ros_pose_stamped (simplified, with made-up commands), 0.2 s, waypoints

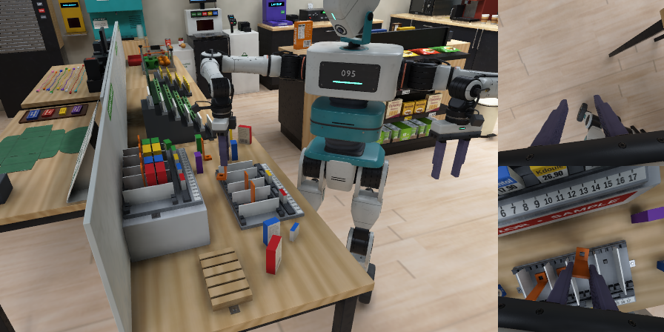R 440 -354 140, 0 0 -100, -95 -30 0, 31. L 331 342 163, 6 4 -100, 50 -86 0, 54. Base. Camera 1387 147 706, -80 -35 -49, -38 92 -3
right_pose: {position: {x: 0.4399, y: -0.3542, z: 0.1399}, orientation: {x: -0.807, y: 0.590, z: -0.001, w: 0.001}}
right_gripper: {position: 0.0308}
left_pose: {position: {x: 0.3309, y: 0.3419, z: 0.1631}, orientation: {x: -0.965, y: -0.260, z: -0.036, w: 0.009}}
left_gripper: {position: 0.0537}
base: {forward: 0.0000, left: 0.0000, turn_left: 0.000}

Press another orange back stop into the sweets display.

right_pose: {position: {x: 0.4249, y: -0.3368, z: 0.1406}, orientation: {x: -0.884, y: 0.468, z: 0.001, w: 0.001}}
right_gripper: {position: 0.0212}
left_pose: {position: {x: 0.3308, y: 0.3420, z: 0.1632}, orientation: {x: -0.965, y: -0.260, z: -0.036, w: 0.009}}
